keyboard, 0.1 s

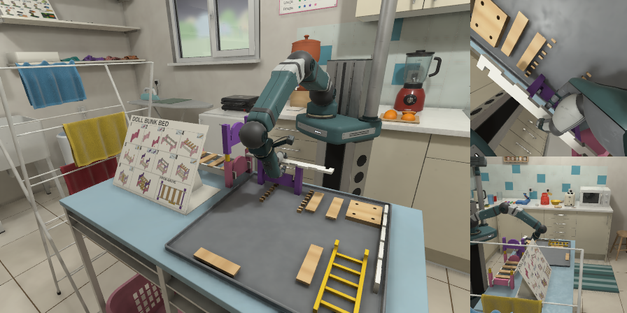R 158 341 777, 56 17 81, -10 98 -14, 12, tips 15 27 124, 15 66 125, 6 43 74. Base. Camera 462, -2 37 93, 100 4 0

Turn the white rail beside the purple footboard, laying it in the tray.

> x4 index 0 -2 0
